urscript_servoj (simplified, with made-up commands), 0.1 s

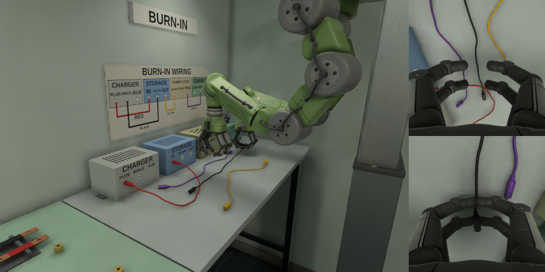R joints -3 -21 38 88 131 133 124, 411 -178 26, 1 0 -100, 98 18 1, 0, tips 18 -7 130, 18 5 130, -18 11 129, -18 -13 129. L joints -12 -27 49 93 117 151 123, 386 132 87, 0 -1 -100, -99 11 0, 27, tips 19 22 131, 18 -21 130, -18 -22 131, -18 22 131. Torso joints 803. Base. Camera -92 898 397, 55 -80 -25, -82 -57 1
right: servoj([-0.0573, -0.3630, 0.6678, 1.5332, 2.2942, 2.3131, 2.1665])
right: rq_move(255)
right: set_thumb([0.018, -0.007, 0.130])
right: set_index([0.018, 0.005, 0.130])
right: set_middle([-0.018, 0.011, 0.129])
right: set_ring([-0.018, -0.013, 0.129])
left: servoj([-0.2074, -0.4770, 0.8562, 1.6151, 2.0460, 2.6437, 2.1450])
left: rq_move(200)
left: set_thumb([0.019, 0.022, 0.131])
left: set_index([0.018, -0.021, 0.130])
left: set_middle([-0.018, -0.022, 0.131])
left: set_ring([-0.018, 0.022, 0.131])
set_torso([0.803])
set_base([0.000, 0.000, 0.0000])

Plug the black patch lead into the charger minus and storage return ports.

right: servoj([0.0592, -0.3647, 0.6805, 1.5205, 2.2866, 2.3211, 2.0752])
right: set_thumb([0.018, 0.007, 0.119])
right: set_index([0.018, -0.017, 0.113])
right: set_middle([-0.018, -0.010, 0.114])
right: set_ring([-0.018, 0.010, 0.115])
left: servoj([-0.2085, -0.4665, 0.8332, 1.6217, 2.0606, 2.6270, 2.1599])
left: rq_move(201)
left: set_middle([-0.018, -0.022, 0.130])
left: set_ring([-0.018, 0.022, 0.130])
set_base([0.000, 0.000, -0.0005])
